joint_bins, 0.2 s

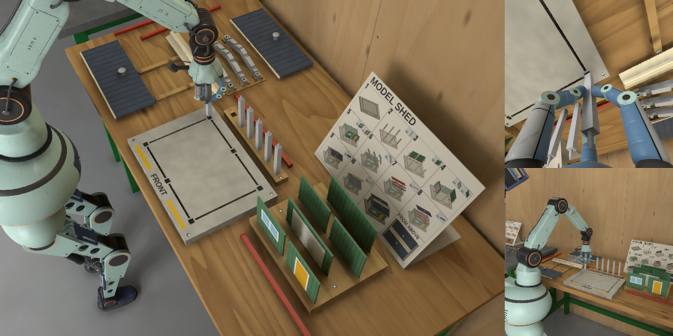R joints 10 25 102 2 46 -44, 478 -82 96, 0 0 -100, 84 55 0, 12, tips 0 -13 147, 11 7 146, -13 8 147. Torso joints 285. Base. Camera 107 -1098 1218, 27 53 -81, 89 -45 0

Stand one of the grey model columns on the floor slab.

128 128 130 127 124 131 0 128 128 128 128 128 128 128 128 128 128 128 128 128
